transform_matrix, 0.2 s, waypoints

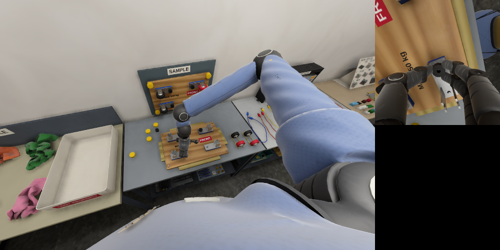R 511 -86 62, 1 0 -100, -93 37 -1, 16, tips 0 -20 176, 15 18 178, -15 19 177. Camera 131 -22 859, 59 -13 -79, -22 -98 0
matrix: -0.373 -0.928 0.006 0.511 -0.928 0.373 0.000 -0.086 -0.003 -0.006 -1.000 0.062; gripper: 0.016; thumb: 0.000 -0.020 0.176; index: 0.015 0.018 0.178; middle: -0.015 0.019 0.177

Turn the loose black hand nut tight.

matrix: -0.712 -0.702 0.009 0.510 -0.702 0.712 -0.004 -0.087 -0.004 -0.009 -1.000 0.062; gripper: 0.001; thumb: 0.000 -0.004 0.169; index: 0.015 0.005 0.173; middle: -0.015 0.007 0.173
